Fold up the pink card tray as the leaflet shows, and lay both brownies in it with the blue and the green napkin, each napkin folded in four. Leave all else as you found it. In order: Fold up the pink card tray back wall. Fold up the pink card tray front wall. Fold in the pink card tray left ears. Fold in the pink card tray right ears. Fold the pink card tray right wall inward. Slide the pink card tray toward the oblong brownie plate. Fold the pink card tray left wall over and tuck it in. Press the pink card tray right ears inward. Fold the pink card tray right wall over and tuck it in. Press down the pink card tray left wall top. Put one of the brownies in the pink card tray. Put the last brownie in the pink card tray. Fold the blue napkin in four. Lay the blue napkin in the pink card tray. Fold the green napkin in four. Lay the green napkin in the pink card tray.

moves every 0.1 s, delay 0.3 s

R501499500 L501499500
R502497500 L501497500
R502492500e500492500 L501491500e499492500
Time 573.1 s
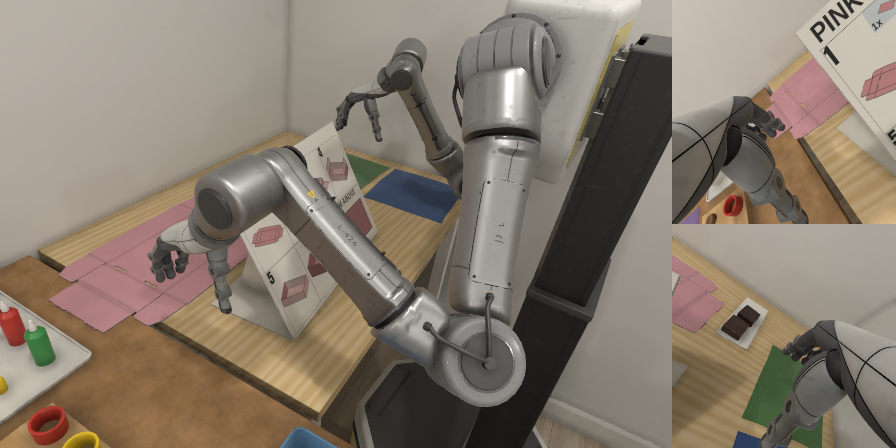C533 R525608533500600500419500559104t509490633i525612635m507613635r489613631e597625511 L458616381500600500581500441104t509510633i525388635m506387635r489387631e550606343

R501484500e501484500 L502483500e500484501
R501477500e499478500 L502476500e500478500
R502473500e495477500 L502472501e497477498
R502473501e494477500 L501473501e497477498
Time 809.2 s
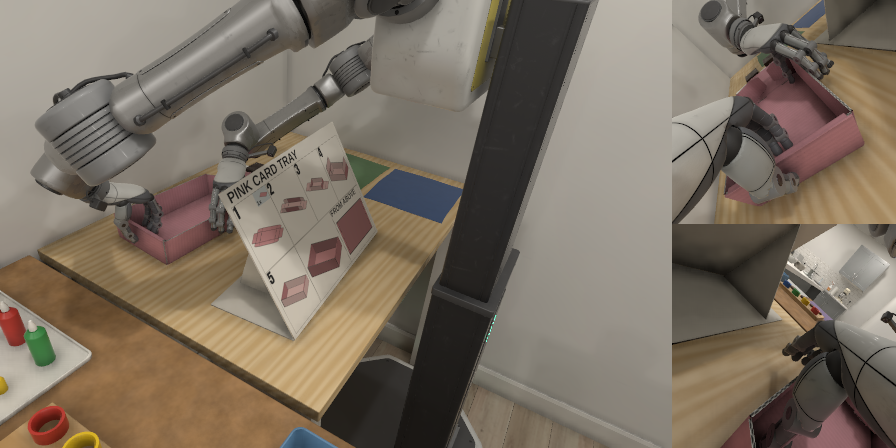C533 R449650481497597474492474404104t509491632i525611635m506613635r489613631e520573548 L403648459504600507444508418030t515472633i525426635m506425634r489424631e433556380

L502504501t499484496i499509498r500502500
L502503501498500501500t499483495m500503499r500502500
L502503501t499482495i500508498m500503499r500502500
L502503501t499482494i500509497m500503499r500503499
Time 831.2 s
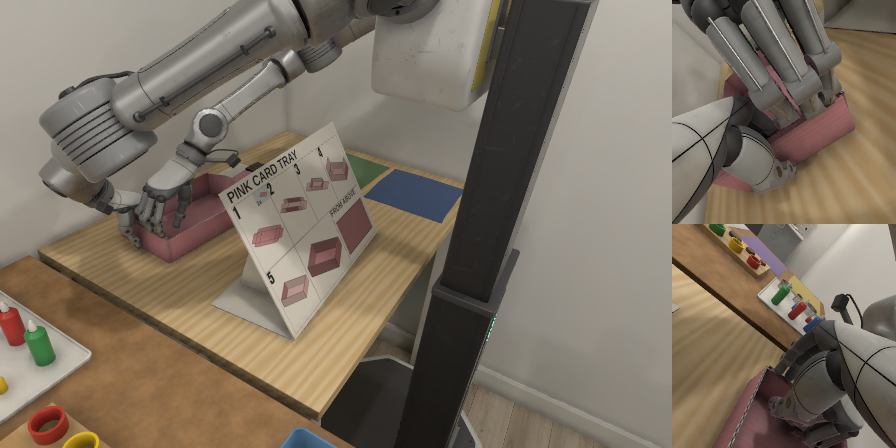C533 R421638453485599496447488416031t515528634i525575636m507575636r489575631e495555531 L402654458500600500445500416004t517459633i525439635m507438635r489437629e432557383

R506492520494500500500m500497499 Lt491475489
R506494523495499500500 L502499501t491480492i498512495m500503499r500503499
R505496527496499500500 L502499501t492483493i498510496m500502499r500502499
R505497529497500500500 L502499502t496491497i499505498m500501499r500501500
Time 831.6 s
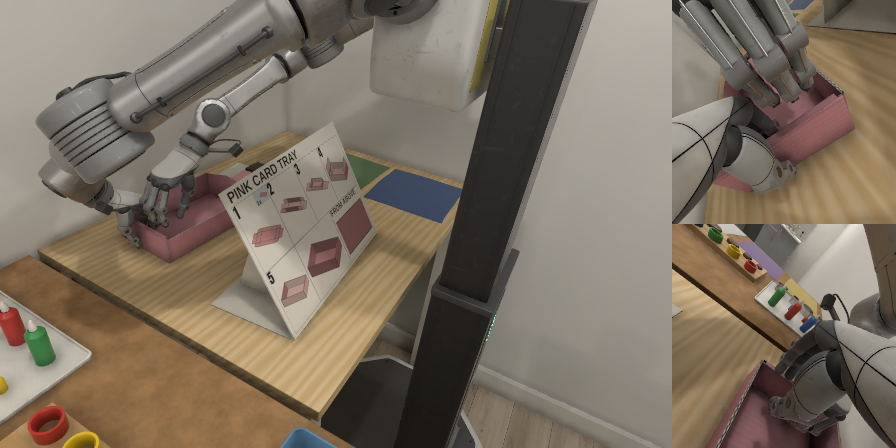C533 R422635458486599492446485417031t515528634i525574636m507575636r489575631e497554538 L402654458500600500445500416004t517458633i525439635m507438635r489437629e432556382

R506498531497500500500 L503499502t500499500i501500500m499500500r500501500
R506498532497500500500 L503499503t500501500i500499500m500499500r500499500
R505498532497499500500 L503499502i500499500
R505498532497499499500 L503499502500499500500
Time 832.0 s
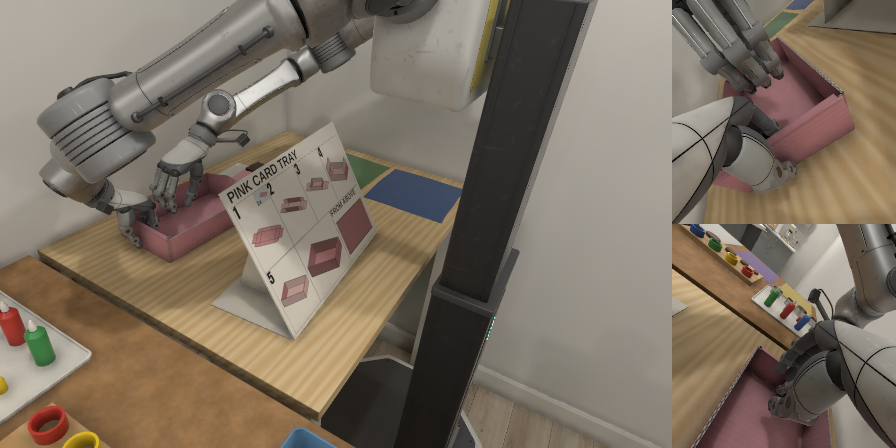C533 R423633469486598486447481417030t515528634i525574635m507574636r489575631e504559546 L402654459500600500445500416005t517459633i524438635m507437635r489437630e432556382

R505498532497500499500 L502499502m500499500r500499500
R504498525498500500500 L502499502t500502499i500497500m500496500r500496500
L502498502t499508500i500492500m500492500r500491501
L503498502t499505500i500496500m500497500r500495501
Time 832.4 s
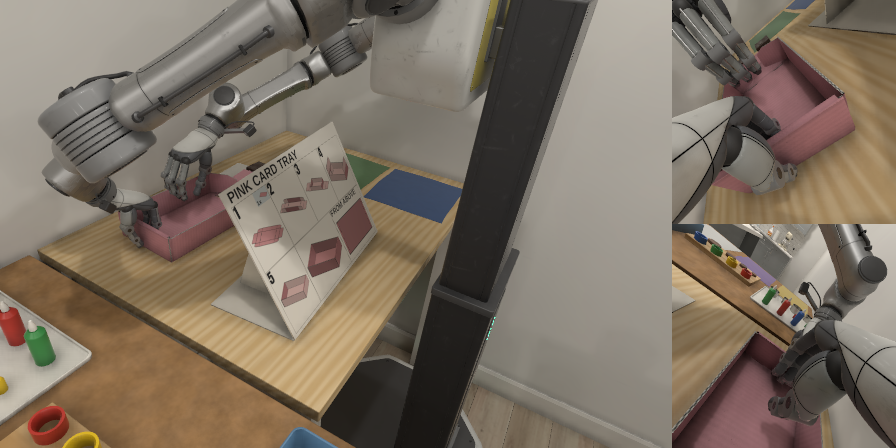C533 R425633483487597481448477418030t515528634i525574635m507574636r489575631e513562553 L403654460500600500446500416009t517462633i525437635m507436635r489436630e432557382

R501499499 Lt499507501i500495500m500496500r500494501
L502499501i500496500m500497500r500495501
L502499502t499507501i500493500m500493500r500492501
L503499502t499503500i500497500m500497500r500496500
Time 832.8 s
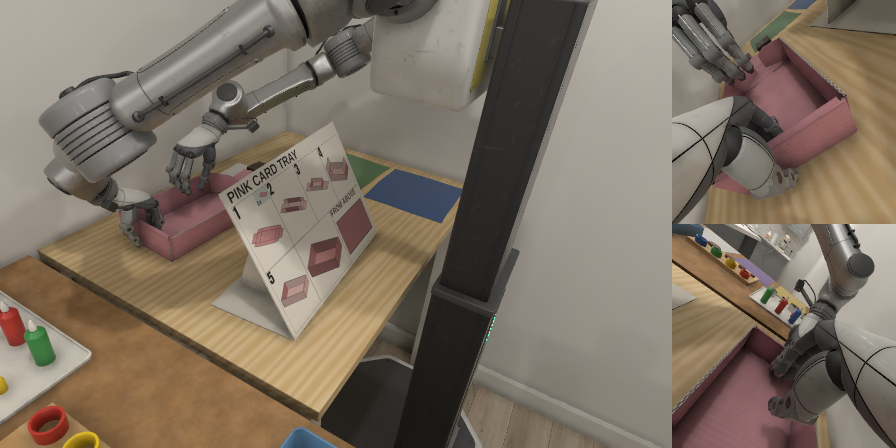C533 R426633487487597480448476418030t515528634i525574635m507574636r489575631e516563556 L403653460500600500446500416020t516467633i525431635m507430635r489429630e432557383

L503498502t499505500i500495500m500495500r500495500
L503498502m500497500
Lt499506500i500494500m500495500r500494500
L502499501t499507500i500493500m499493500r500492500
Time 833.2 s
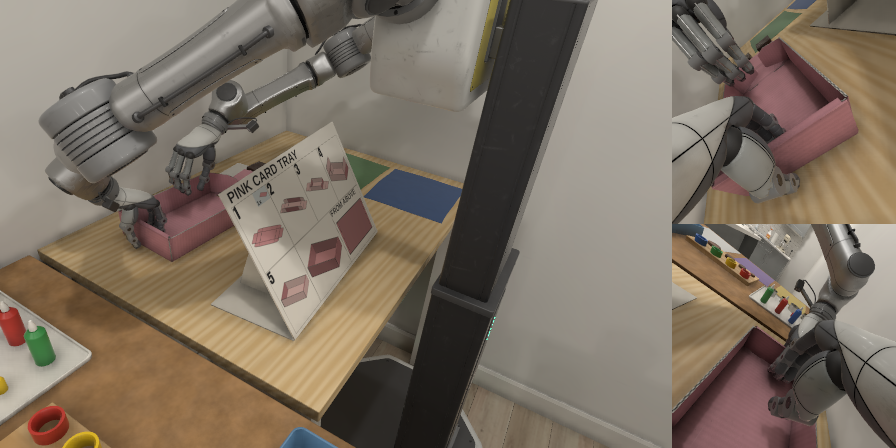C533 R426633487487597480448476418030t515528634i525574635m507574636r489575631e516563556 L404653461500600500446500416032t515473634i525425635m507425635r489422631e432557383

L502499501t499506500r500495500
hold
Lm500499500r500501500
Lr500502500
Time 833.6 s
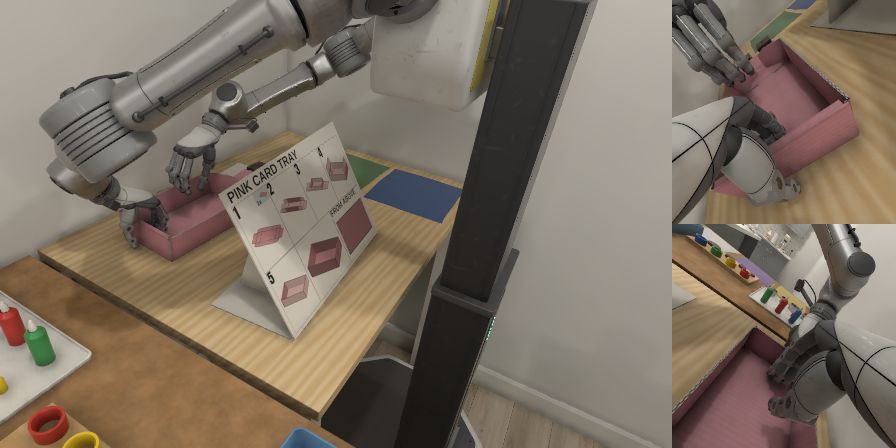C533 R426633487487597480448476418030t515528634i525574635m507574636r489575631e516563556 L404653461500600500446500416047t513481634i525417635m506417635r489414631e432557383

Re503508494
Re508516488
R502499500e511522484
Re512523481
Re511523478
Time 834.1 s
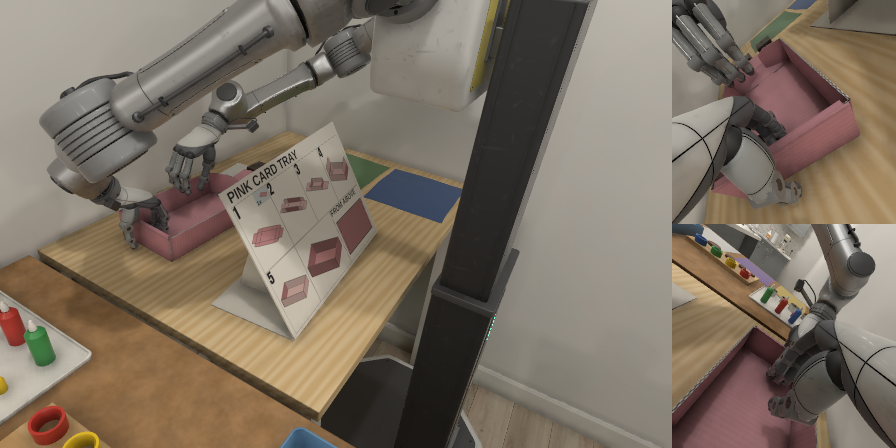C533 R426632487487597480448476418030t515528634i525574635m507574636r489575631e516564555 L404653462500600500446500416051t513483634i525416635m506416635r489415631e432557383

Re510522476
Re509521474
Re508519472
Re506517470
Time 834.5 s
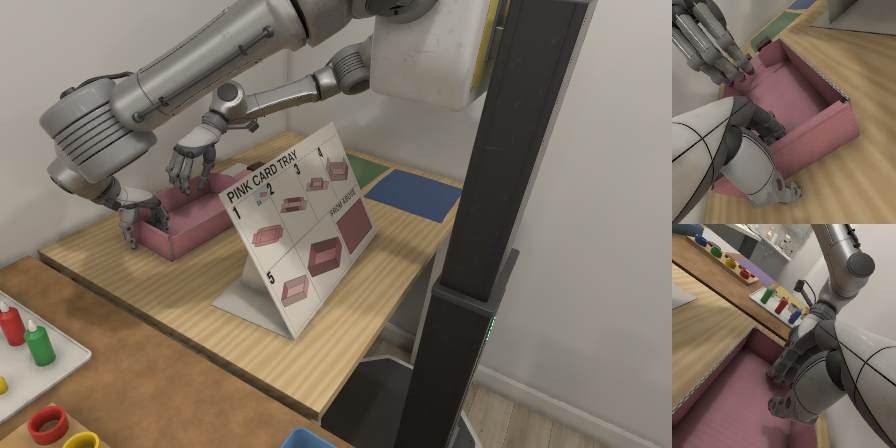C533 R426632487487597480448476418030t515528634i525574635m507574636r489575631e521574548 L404653462500600500446500416051t513483634i525416635m506416635r489415631e432557383

Re505515469
hold
hold
hold
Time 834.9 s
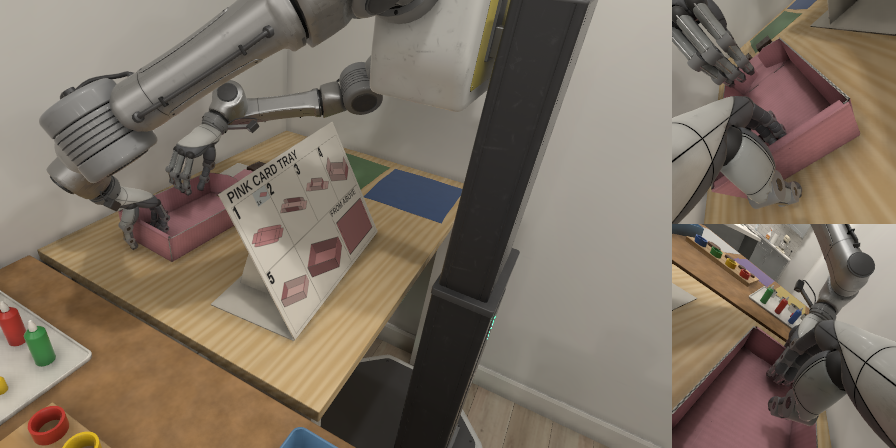C533 R426633487487597480448476418030t515528634i525574635m507574636r489575631e526582537 L404653462500600500446500416051t513483634i525416635m506416635r489415631e432557383

R511499514499501501500m500499500 Lt500501500i500499500m500499500r500499500
R520498527498501501500t500503500i500498500r500497500e521507512 L502498501500501500500t500502500i500498500m500498500r500498500
R526498534498501501500t501512497i500493498m500496498 L503497501t499505500i500495500m500495500r500495500
R525497533498500501500t500502500i500497500m500497500 L503496502t500502500i500498500m500498500r500498500
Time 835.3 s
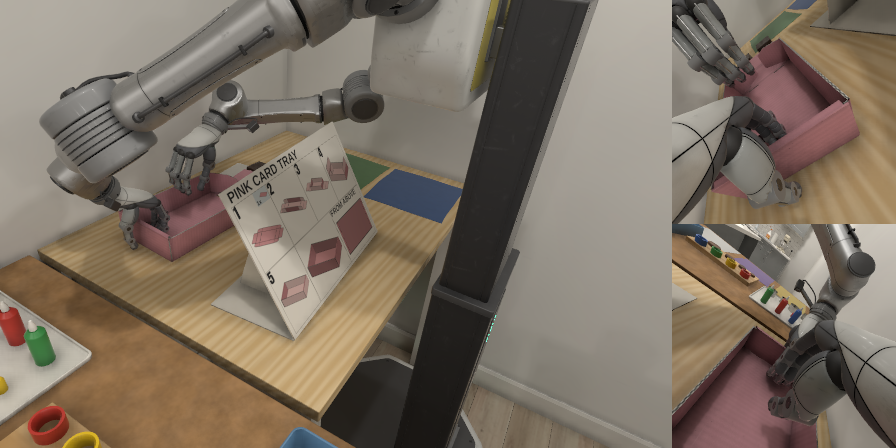C533 R426633487487597480448476418030t515528634i525574635m507574636r489575631e527584532 L404653462500600500446500416051t513483634i525416635m506416635r489415631e432557383

R524498533498500502500t499500500m500499500r500497500e522501520 Lt499504500i500496500m500496500r500497500
R523499532498501501500t500505499i500498500m500498500r500497500 L501498501500501500500t500501500i500499500m500499500r500499500
R524499533498501501500t500498500i500500501m500499500r499500500 Lt499504500i500496500m500496500r500496500
R524499532497501501500t500501501i500497500m500496500r500497500 L501498501t500501500i500499500m500499500r500499500
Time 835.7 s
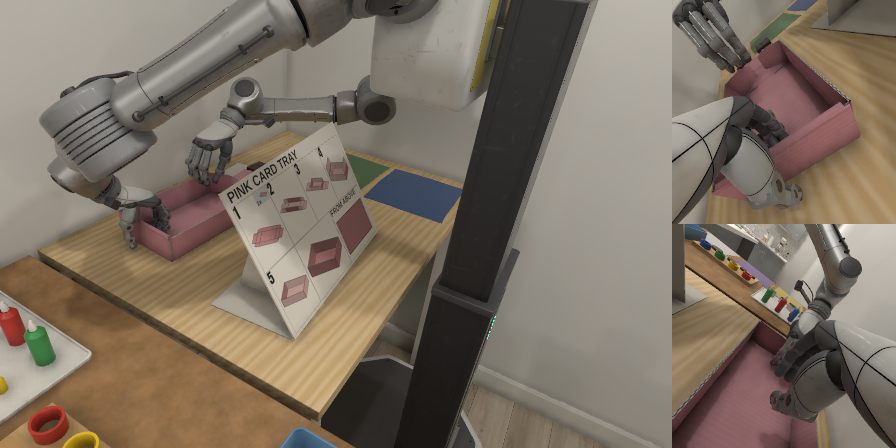C533 R435632499485596478447473419019t516535633i525569634m507571635r489572631e537588539 L405653462500600500445500416058t513486634i525412635m506412635r489411631e432557383

R521500528497500502500t499500500i500499500m500499500 L502498501t499504500i500496500m500496500r500496500
R517503523t501512497i499493498m500497499r500495500 Lt500501500i500499500m500499500r500499500
R514504520498500501500t500500501i500497500m500498500r500499500 Lt499504500i500496500m500496500r500496500
R514504520497500501500t500500502i500497501m500496501r500497500 Lt500501500i500499500m500499500r500499500
